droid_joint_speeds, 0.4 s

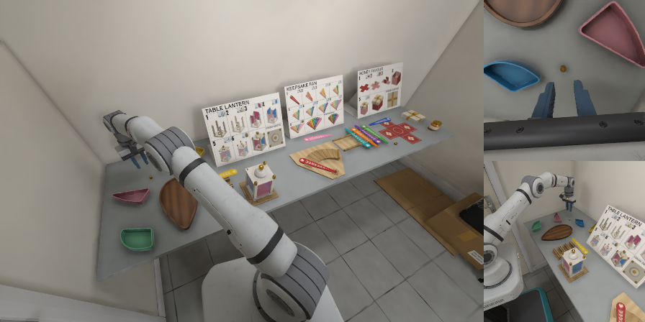R joints -36 64 44 0 72 7, 657 433 115, -1 0 -100, -49 87 0, 26. Torso joints 485. Base. Head -14 47. Camera 1 131 736, 66 -17 -73, -24 -97 0

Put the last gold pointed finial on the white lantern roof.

[0.00, 0.20, 0.01, -0.01, -0.21, -0.22, 0.76, 0.000, 0.000, 0.000, 0.000, 0.00, 0.00]
